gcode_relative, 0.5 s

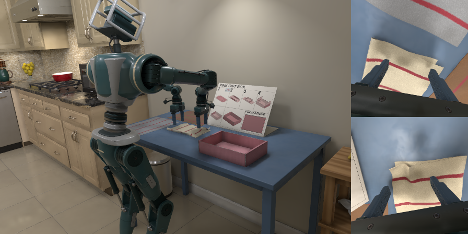R 523 -101 844, -1 0 -100, -98 -21 1, 83. L 485 75 844, 0 -2 -100, 98 20 -1, 82. Base. Camera -717 -1188 1374, 65 70 -28, 72 -69 -7

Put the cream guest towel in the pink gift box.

T1 G91 G1 X17.2 Y16.1 Z9.9 A0.6 B0.1 C19.4 S73.6
T2 G91 G1 X-31.8 Y-19.5 Z10.1 A-1.7 B-0.4 C19.5 S73.0
